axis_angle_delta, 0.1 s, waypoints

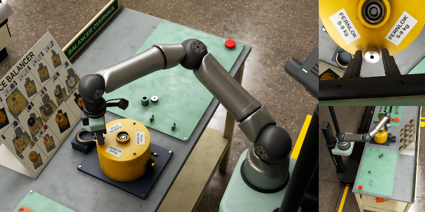R 551 197 1073, 0 0 -100, -57 82 0, 36. Camera -28 951 2236, 29 -60 -74, -91 -42 -1

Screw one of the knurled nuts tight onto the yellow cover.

position: 0.0 0.0 -0.1; rotation: 0.00 0.00 -1.00 6.0; gripper: 0.0
